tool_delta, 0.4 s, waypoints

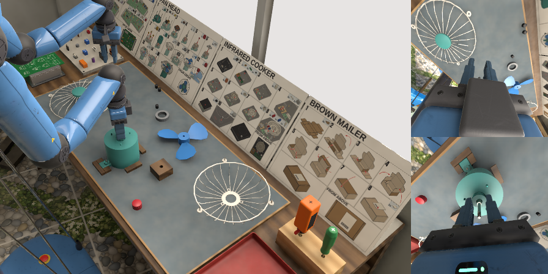R -251 998 1043, 0 100 0, -28 0 96, 30. L -322 923 1355, 0 100 -1, 100 0 -3, 24. Base. Camera 1131, 2 70 72, 100 -3 0

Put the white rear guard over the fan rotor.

R500500498500500500501 L500500500 B500500500
